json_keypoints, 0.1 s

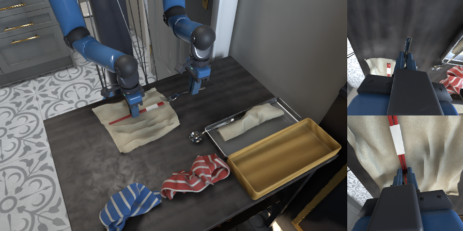R 427 -111 16, 0 0 -100, 100 -1 0, 13. L 483 117 82, 0 -10 -99, 100 -1 0, 9. Base. Camera 1106 -290 790, -58 30 -76, 46 89 -1
{"right": {"points": [426.3, -111.1, 136.2, 409.9, -111.4, 16.1, 443.3, -111.6, 16.2]}, "left": {"points": [482.9, 129.6, 201.4, 497.6, 117.1, 82.1, 468.4, 117.3, 82.0]}, "base": [0.0, 0.0, 0.000]}

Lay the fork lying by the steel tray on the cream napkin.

{"right": {"points": [426.4, -111.2, 136.2, 406.1, -111.5, 16.1, 447.1, -111.7, 16.2]}, "left": {"points": [482.8, 129.7, 201.5, 496.2, 117.0, 82.2, 469.7, 117.2, 82.2]}, "base": [0.0, 0.1, 0.000]}
